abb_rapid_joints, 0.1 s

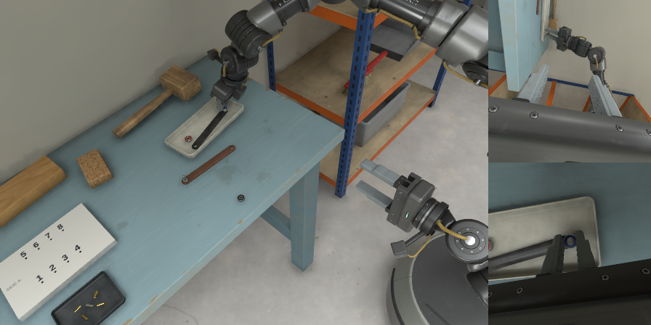R joints -36 113 8 78 -57 0 -15, 438 -779 34, 14 -40 -90, -94 -34 0, 18. L joints 51 -2 -69 105 -18 -22 -34, 405 -277 144, 13 -99 0, 0 0 100, 60. Torso joints 601. Camera 813 -11 751, -31 -57 -76, -81 58 -11
T_ROB_R: MoveAbsJ [-35.7,113.3,8.1,78.4,-57.1,-0.1,-15.4], vmax, fine, tool0;
T_ROB_R: g_MoveTo 18.3;
T_ROB_L: MoveAbsJ [51.3,-1.9,-68.8,105.3,-18.0,-22.3,-34.5], vmax, fine, tool0;
T_ROB_L: g_MoveTo 59.8;
Set_torso [601.3];

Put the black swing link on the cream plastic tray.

T_ROB_R: MoveAbsJ [-34.7,113.3,7.8,78.6,-57.7,-0.1,-15.6], vmax, fine, tool0;
T_ROB_L: MoveAbsJ [51.3,-1.9,-68.8,105.4,-18.0,-22.3,-34.5], vmax, fine, tool0;
